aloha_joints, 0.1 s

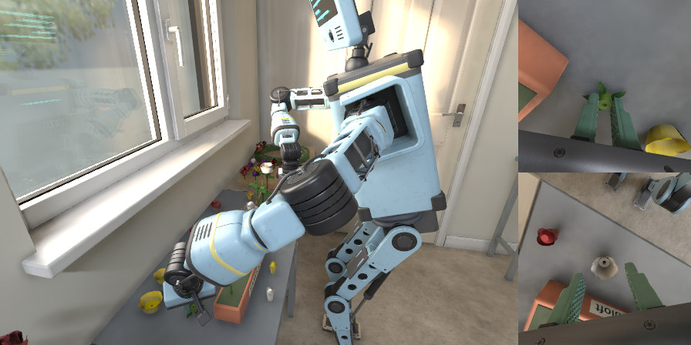R joints 109 10 -125 120 -109 60 -108, 289 -37 56, 0 -1 -100, -68 73 0, 50. L joints 84 74 -100 75 114 -46 -68, 442 531 19, 19 -28 -94, 82 57 0, 17. Torso joints 465. Base. Camera 135 946 590, 26 -89 -39, -96 -27 -3
[1.468, 1.295, -1.748, 1.317, 1.997, -0.797, -1.194, 0.15, 1.905, 0.166, -2.188, 2.089, -1.901, 1.049, -1.884, 0.46, 0.465, 0.000, 0.000, 0.000]

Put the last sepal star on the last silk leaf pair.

[1.498, 1.309, -1.737, 1.345, 1.967, -0.828, -1.157, 0.13, 1.905, 0.166, -2.188, 2.089, -1.901, 1.049, -1.884, 0.46, 0.465, 0.000, 0.000, 0.000]
